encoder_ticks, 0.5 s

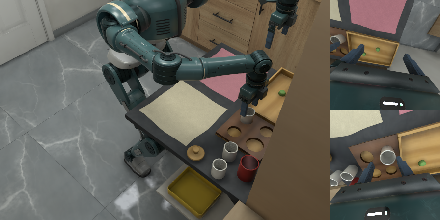R joints 96 14 -98 72 -84 85 -122, 540 -44 91, 3 -1 -100, 1 100 -1, 63. L joints 111 45 -92 96 106 -101 52, 464 213 223, 0 0 -100, 0 100 0, 110. Torso joints 312. Base. Camera 889 -865 1001, -46 49 -74, 73 68 0
3143,2204,935,2862,1093,3019,657,63,3308,2558,999,3138,3255,901,2643,110,312,0,0,2048

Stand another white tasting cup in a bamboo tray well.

3161,2364,933,2932,1049,2995,570,63,3308,2558,999,3138,3255,901,2643,110,312,0,0,2048
